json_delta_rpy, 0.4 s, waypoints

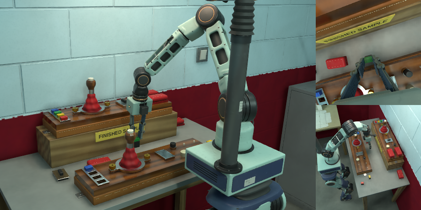R 466 141 119, 17 -2 -98, -4 -100 1, 29. Base. Camera -780 907 751, 77 -55 -32, -57 -82 3

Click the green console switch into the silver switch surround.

{"arm": {"position": {"x": -61.8, "y": 131.5, "z": 22.2}, "rotation": {"roll": 0.3, "pitch": 0.2, "yaw": 1.4}, "grip": 0.14}, "base": {"forward": -0.1, "left": 0.2, "turn_left": 0.0}}
